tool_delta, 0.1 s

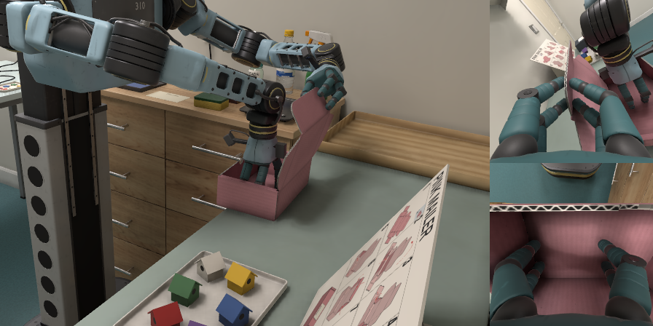R 63 493 1001, 4 100 -2, 42 0 91, 83, tips 19 -53 132, 19 47 133, -19 56 131, -19 -51 131. L 183 295 1066, -21 24 -95, -71 63 32, 2, tips 18 4 129, 19 -14 132, -19 -9 130, -19 9 131. Base. Camera 1313, 2 39 92, 100 -5 0

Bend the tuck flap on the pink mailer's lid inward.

R487501495501498499506t499500499i500507499m500496500r500499500 L500501480500500500530t500522501i500486499m500481500r500517500 B500500500
